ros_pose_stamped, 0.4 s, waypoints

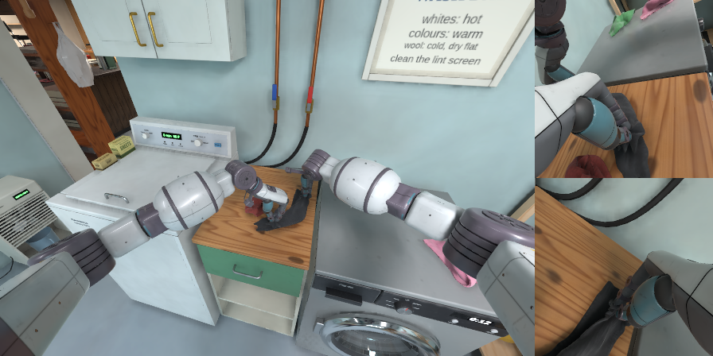R 890 -51 901, -1 1 -100, 100 -5 -2, 0, tips 21 48 153, 32 64 155, 5 61 154. L 714 67 905, 0 0 -100, -46 89 0, 0, tips 20 -48 154, 25 -65 155, 5 -60 154. Base. Head 9 37. Camera 161 13 1521, 79 12 -61, 15 -99 0
right_pose: {position: {x: 0.8899, y: -0.0509, z: 0.9009}, orientation: {x: -0.725, y: -0.689, z: 0.003, w: 0.007}}
right_gripper: {position: 0.0000}
right_thumb: {thumb_x: 0.0213, thumb_y: 0.0483, thumb_z: 0.1535}
right_index: {index_x: 0.0321, index_y: 0.0636, index_z: 0.1552}
right_middle: {middle_x: 0.0054, middle_y: 0.0610, middle_z: 0.1537}
left_pose: {position: {x: 0.7137, y: 0.0671, z: 0.9045}, orientation: {x: 0.235, y: -0.972, z: 0.000, w: 0.000}}
left_gripper: {position: 0.0000}
left_thumb: {thumb_x: 0.0196, thumb_y: -0.0476, thumb_z: 0.1536}
left_index: {index_x: 0.0253, index_y: -0.0651, index_z: 0.1551}
left_middle: {middle_x: 0.0047, middle_y: -0.0603, middle_z: 0.1545}
base: {forward: 0.0000, left: 0.0000, turn_left: 0.000}
head: {pan: 0.151, tilt: 0.650}

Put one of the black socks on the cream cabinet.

right_pose: {position: {x: 0.9002, y: -0.0371, z: 0.8746}, orientation: {x: -0.725, y: -0.689, z: 0.001, w: 0.005}}
right_thumb: {thumb_x: 0.0250, thumb_y: 0.0766, thumb_z: 0.1415}
right_index: {index_x: 0.0286, index_y: 0.0450, index_z: 0.1471}
right_middle: {middle_x: 0.0068, middle_y: 0.0540, middle_z: 0.1502}
left_pose: {position: {x: 0.7230, y: 0.0806, z: 0.8774}, orientation: {x: 0.235, y: -0.972, z: 0.000, w: -0.001}}
left_thumb: {thumb_x: 0.0249, thumb_y: -0.0778, thumb_z: 0.1413}
left_index: {index_x: 0.0289, index_y: -0.0443, index_z: 0.1466}
left_middle: {middle_x: 0.0065, middle_y: -0.0516, middle_z: 0.1490}
base: {forward: -0.0001, left: 0.0000, turn_left: 0.000}
